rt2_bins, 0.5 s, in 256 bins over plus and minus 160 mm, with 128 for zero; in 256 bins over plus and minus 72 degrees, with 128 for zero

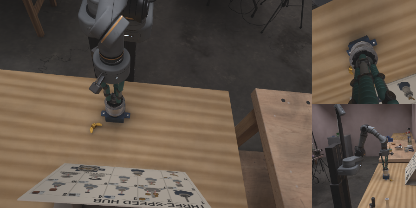R 450 84 137, 0 -1 -100, -34 94 0, 24. Base. Camera 868 162 795, -52 9 -85, -3 99 12

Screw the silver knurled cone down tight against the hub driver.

0 128 128 128 128 128 128 176 128 128 128
